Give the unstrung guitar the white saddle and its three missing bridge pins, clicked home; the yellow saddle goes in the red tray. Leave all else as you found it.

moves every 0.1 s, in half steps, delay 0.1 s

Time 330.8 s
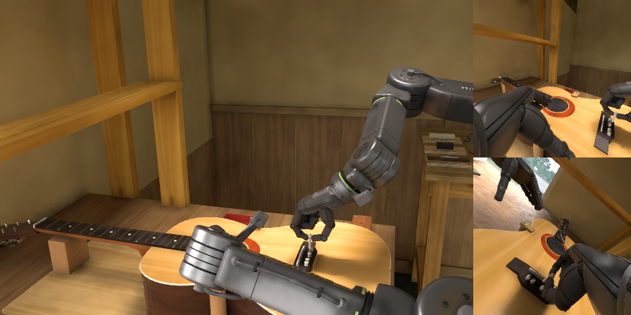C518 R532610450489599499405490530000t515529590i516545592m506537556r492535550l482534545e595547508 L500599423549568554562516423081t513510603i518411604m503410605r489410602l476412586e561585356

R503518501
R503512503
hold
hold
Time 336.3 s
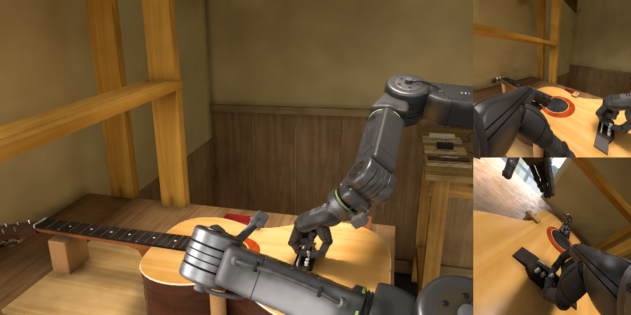C518 R532618451491600503405491530000t515529591i516545591m506537553r492536547l482535543e594551506 L500599423549568554562516423081t513510603i518411604m503410605r489410602l476412586e561585356

Rt500498499i500502499
Rt500497499i500502499
Rt500497500i500503500
Rt500499500i500505500m500499503r500500501l500499501
Rt500501500i499504500m500499506r500498505l500498504
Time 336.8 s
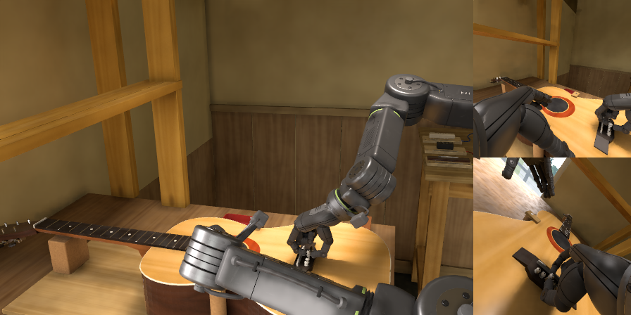C518 R532617451491600503405491530004t515526590i516547591m506537553r492536547l482535543e594551506 L500599423549568554562516423081t513510603i518411604m503410605r489410602l476412586e561585356

Rm500499506r500499503l500499503
R503494501m499500505r500497504l501499505
R503486501t499501500m499500504r500498503
R506478500
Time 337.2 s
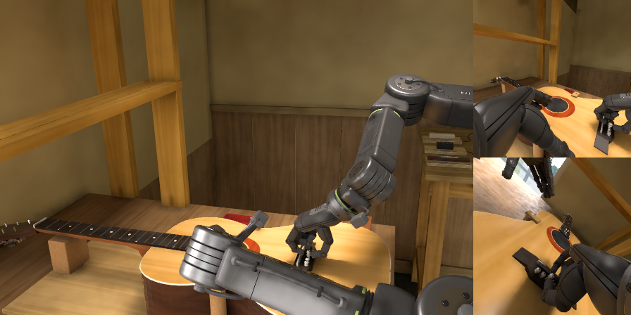C518 R532617451491600503405491530006t515526591i515552591m506536560r492535551l482534546e594551506 L500599423549568554562516423081t513510603i518411604m503410605r489410602l476412586e561585356

R514476498499500496500r500500502e504478501
R520480496498500494500l500500501e503476497
R519486494498500494500e503478495
R515492495r500501501e503482495
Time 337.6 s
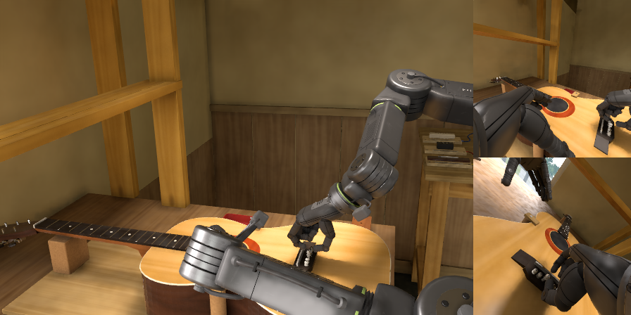C518 R533614450493600502405493531005t514527591i515552591m505536562r492533554l482533549e594548506 L500599423549568554562515423081t513510603i518411604m503410605r489410602l476412586e561585356

R510496499e501490496
Re499498496
hold
hold
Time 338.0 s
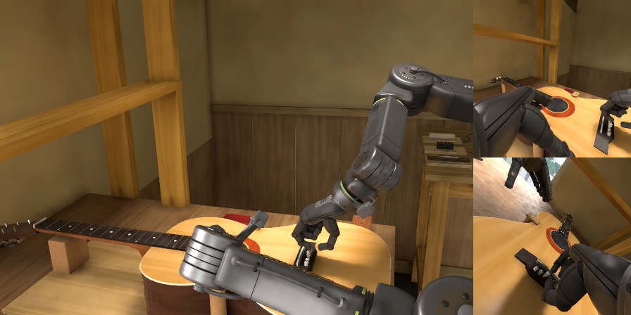C518 R535613449495600502405494531005t514527591i515552591m505536562r492534555l482533550e595545505 L500599423549568554562516423081t513510603i518411604m503410605r489410602l476412586e561585356

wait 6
R504502501
R504504499497498499500
R504508499
R504508501
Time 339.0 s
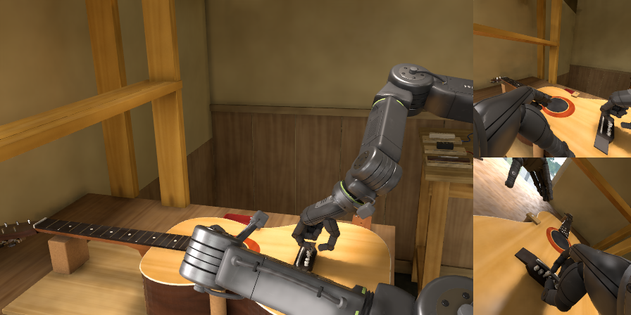C518 R535613449495600502405494531005t514527591i515552591m505536562r492534555l482533550e594546505 L500599423549568554562516423081t513510603i518411604m503410605r489410602l476412586e561585356

R504508501500500500500
R503508501
R503508501
R503510503i499500501
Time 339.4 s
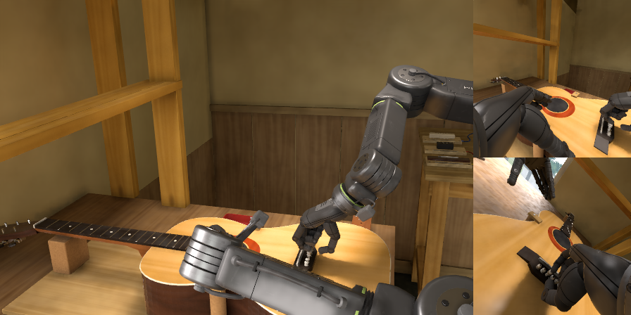C518 R535615449495600501405495530005t514527591i515552591m505536562r492534555l482533550e594547505 L500599423549568554562516423081t513510603i518411604m503410605r489410602l476412586e561585356

R503512503
R503514503i499501502
R503518501i499502503
R503518501
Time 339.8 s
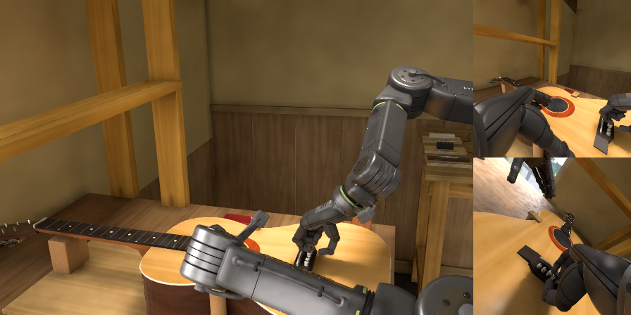C518 R535616449495600501405495530004t514527591i515551589m505536562r492534555l482533550e594547505 L500598423549568554562516423081t513510603i518411604m503410605r489410602l476412586e561585357

R504518501
Ri498503504
Ri499503504
hold
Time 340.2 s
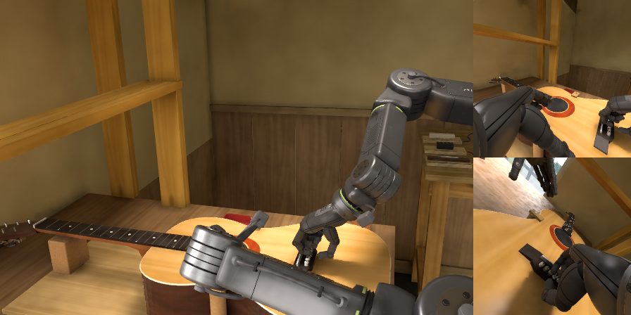C518 R535618449495600501405495530004t514527591i515551590m505536562r492534555l482533550e594548505 L500599423549568554562516423081t513510603i518411604m503410605r489410602l476412586e560585357

hold
R503492503t500494500i498510504
R504476505t500489501i497518503
R509448516490500503500t499484500i496526500
R519424527480500509500t499484504i498523502
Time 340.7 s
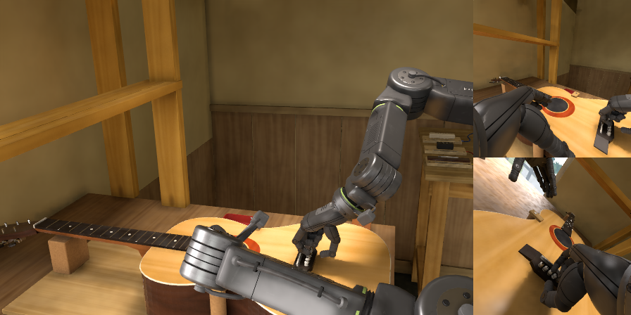C518 R535617449495600501405495530009t514524591i514554593m505536562r492534555l482533550e594547505 L500599423549568554562516423081t513510603i518411604m503410605r489410602l476412586e560585357

R532420540468500512500t499484509i500515509
R539428550463500514500t499484512i501511511
R541444556458498513500t499484509i501508507
R539452557458498513500t502488504
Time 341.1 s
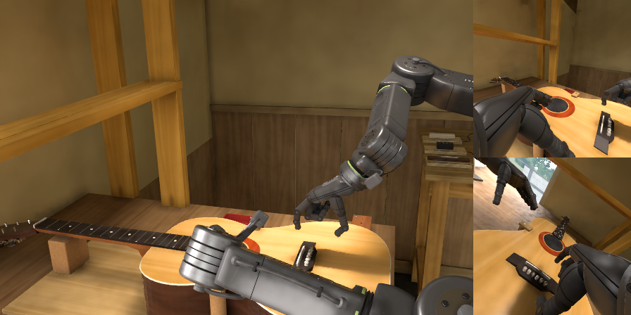C518 R538605454490599489405494531043t513505598i512583600m505536562r492534555l482533550e601542519 L500599423549568554562516423081t513510603i518411604m503410605r489410602l476412586e561585356

R539462557456498514500t500494500
R539466557456498514500t500497499
R541470556456498514500
R541470556456498514500
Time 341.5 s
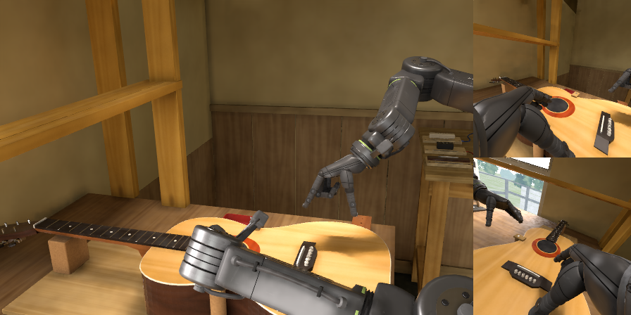C518 R545596464481590461405493531059t513490604i512588604m505536562r492534555l482533550e614546538 L499599423549568554562516423081t513510603i518411604m503410605r489410602l476412586e561585356

R541474554457500516500
R539476555457500516500
R537480551459498515500
R534484546464498512500
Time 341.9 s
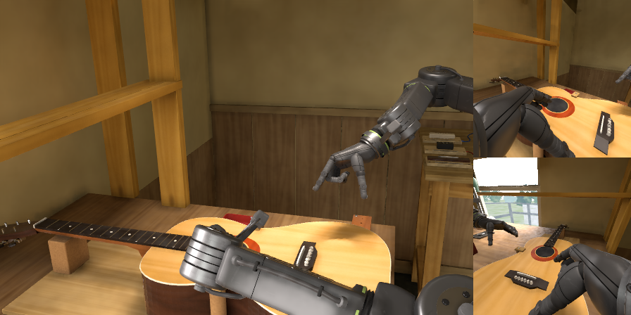C518 R551591473473575439406493533061t513489603i513588604m505536562r492534555l482533550e631554552 L500598423549568554562516423081t513510603i518411604m503410605r489410602l476412586e561585356

R525490532475498508500
Re526506509
hold
hold
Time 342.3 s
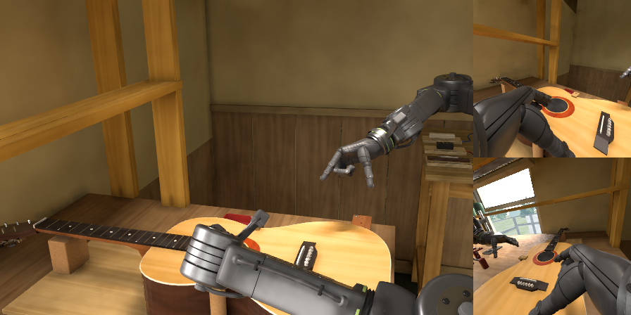C518 R556588478470562427406493533061t513489603i512588604m505536562r492534555l482533550e643559557 L500598423549569554562516423081t513510603i518411604m503410605r489410602l476412586e561585357

hold
hold
hold
hold
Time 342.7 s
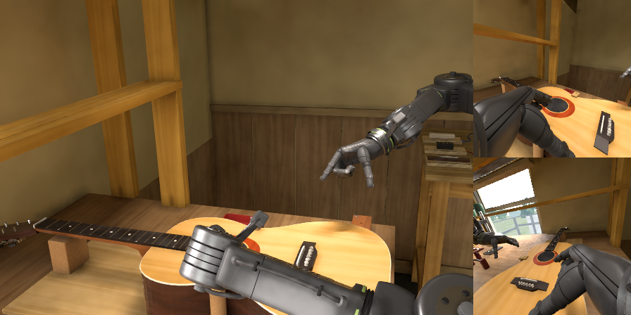C518 R556588478470562427406493533061t513489603i512588604m505536562r492534555l482533550e643558557 L500599423549568554562516423081t513510603i518411604m503410605r489410602l476412586e561584357

hold
hold
hold
hold
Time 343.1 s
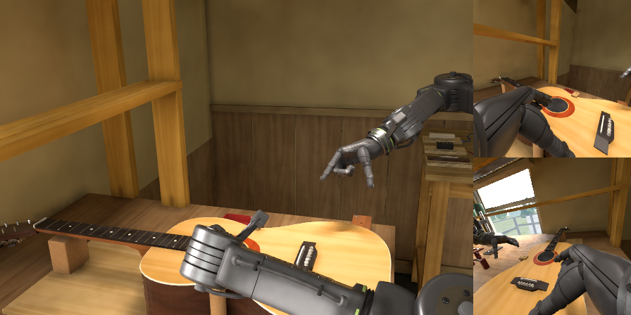C518 R556588478470562427406493533061t513489603i513588604m505536562r492534555l482533550e643558557 L500599423549569554562515423081t513510603i518411604m503410605r489410602l476412586e561584357

hold
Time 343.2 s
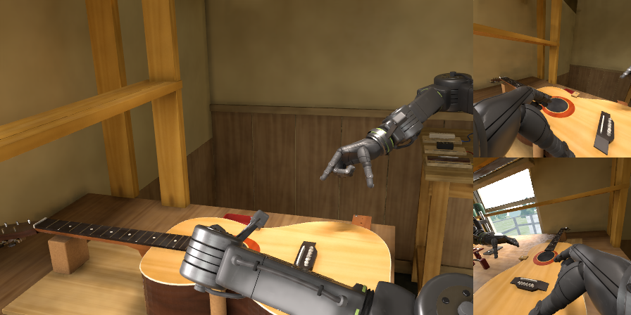C518 R556588478470562427406493533061t513489603i513588604m505536562r492534555l482533550e643558557 L500599423549568554562515423081t513510603i518411604m503410605r489410602l476412586e561584357

hold
hold
hold
hold
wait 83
done
